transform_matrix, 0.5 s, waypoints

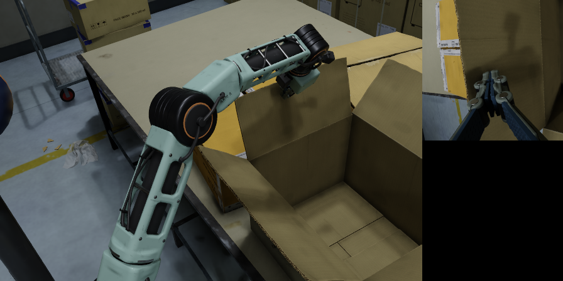R 669 330 1194, 24 55 -80, 11 -84 -54, 0. Camera 48 -427 1827, 34 70 -63, 85 -51 -11
matrix: 0.965 0.110 0.239 0.669 -0.040 -0.836 0.547 0.330 0.260 -0.537 -0.802 1.194; gripper: 0.000

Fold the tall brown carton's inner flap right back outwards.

matrix: 0.940 0.107 0.323 0.667 -0.046 -0.901 0.431 0.424 0.337 -0.420 -0.843 1.134
